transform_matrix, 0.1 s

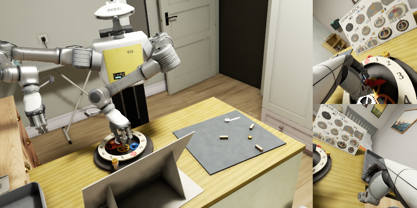R 522 -418 209, 0 1 -100, 100 0 0, 38, tips 14 23 134, 26 78 135, 7 78 136, -11 43 71. L 550 -115 62, 0 0 -100, -76 -65 0, 22, tips 15 -29 135, 26 -66 135, 7 -67 135, -11 -47 60. Base. Camera 1544 -125 762, -86 17 -48, 25 96 -11
right matrix: -0.005 1.000 0.003 0.522 1.000 0.005 0.005 -0.418 0.005 0.003 -1.000 0.209; gripper: 0.038; thumb: 0.014 0.023 0.134; index: 0.026 0.078 0.135; middle: 0.007 0.078 0.136; ring: -0.011 0.043 0.071
left matrix: 0.646 -0.764 -0.002 0.550 -0.764 -0.646 0.003 -0.115 -0.004 0.000 -1.000 0.062; gripper: 0.022; thumb: 0.015 -0.029 0.135; index: 0.026 -0.066 0.135; middle: 0.007 -0.067 0.135; ring: -0.011 -0.047 0.060
base: 0.000 0.000 0.000

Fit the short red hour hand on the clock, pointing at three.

right matrix: -0.003 1.000 0.004 0.522 1.000 0.003 0.005 -0.418 0.005 0.004 -1.000 0.209; middle: 0.007 0.079 0.136; ring: -0.011 0.043 0.070
left matrix: 0.646 -0.764 -0.002 0.550 -0.764 -0.646 0.003 -0.114 -0.004 -0.001 -1.000 0.064; gripper: 0.035; thumb: 0.014 -0.023 0.134; index: 0.026 -0.075 0.135; middle: 0.007 -0.074 0.135; ring: -0.011 -0.046 0.066
